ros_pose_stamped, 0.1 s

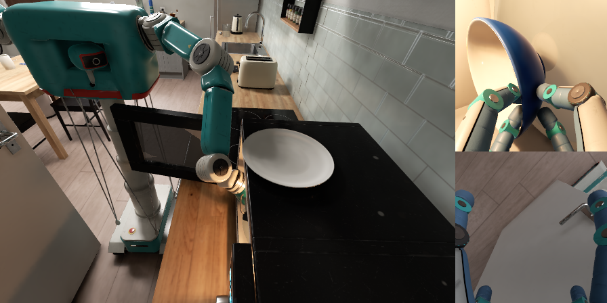R 326 -599 1381, 0 0 -100, 0 100 0, 126, tips 0 -73 123, 72 0 123, 0 72 123, -72 0 123. L 511 660 1029, -2 79 -62, 71 -42 -56, 16, tips 0 17 123, 11 0 123, 0 -13 121, -18 0 123. Camera 871 514 1510, -77 2 -64, -1 100 4
right_pose: {position: {x: 0.3262, y: -0.5994, z: 1.3806}, orientation: {x: 0.000, y: -1.000, z: 0.000, w: 0.000}}
right_gripper: {position: 0.1261}
right_thumb: {thumb_x: 0.0000, thumb_y: -0.0725, thumb_z: 0.1232}
right_index: {index_x: 0.0724, index_y: 0.0000, index_z: 0.1233}
right_middle: {middle_x: 0.0000, middle_y: 0.0724, middle_z: 0.1233}
right_ring: {ring_x: -0.0724, ring_y: 0.0000, ring_z: 0.1233}
left_pose: {position: {x: 0.5107, y: 0.6602, z: 1.0291}, orientation: {x: -0.828, y: -0.351, z: -0.162, w: 0.406}}
left_gripper: {position: 0.0163}
left_thumb: {thumb_x: 0.0000, thumb_y: 0.0166, thumb_z: 0.1225}
left_index: {index_x: 0.0108, index_y: 0.0000, index_z: 0.1231}
left_middle: {middle_x: 0.0000, middle_y: -0.0130, middle_z: 0.1207}
left_ring: {ring_x: -0.0184, ring_y: 0.0000, ring_z: 0.1226}

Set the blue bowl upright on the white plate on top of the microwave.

right_pose: {position: {x: 0.3258, y: -0.6002, z: 1.3805}, orientation: {x: -0.001, y: -1.000, z: 0.000, w: 0.000}}
left_pose: {position: {x: 0.5141, y: 0.6304, z: 1.0429}, orientation: {x: -0.842, y: -0.333, z: -0.167, w: 0.390}}
left_gripper: {position: 0.0000}
left_thumb: {thumb_x: 0.0000, thumb_y: -0.0109, thumb_z: 0.1031}
left_index: {index_x: -0.0258, index_y: 0.0000, index_z: 0.0886}
left_middle: {middle_x: 0.0000, middle_y: 0.0178, middle_z: 0.0953}
left_ring: {ring_x: 0.0185, ring_y: 0.0000, ring_z: 0.0926}
